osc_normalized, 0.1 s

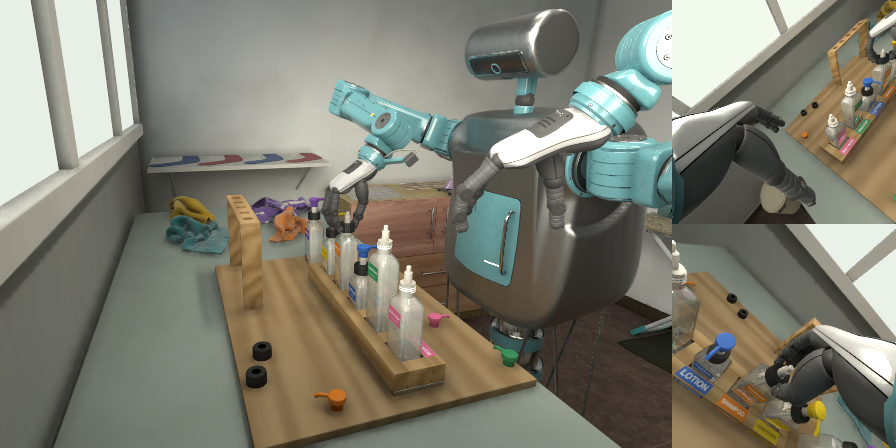R 439 -65 193, 0 0 -100, 100 2 0, 22, tips 9 27 123, 24 65 125, 6 64 125. L 386 347 312, -6 -20 -98, -95 30 0, 96, tips 15 12 123, 23 -106 124, 7 -106 125. Base. Camera 749 745 447, -32 -90 -28, -94 33 2

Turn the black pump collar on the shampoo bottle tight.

[0.000, 0.000, 0.000, 0.000, 0.000, 0.000, 0.84, -0.040, -0.070, 0.038, 0.006, 0.028, 0.013, -0.002, 0.030, 0.013, 0.000, 0.000, 0.000, 0.000, 0.000, 0.000, -1.00, 0.000, -0.057, 0.007, 0.000, 0.025, 0.005, 0.000, 0.033, 0.000, 0.000, 0.000, 0.000]
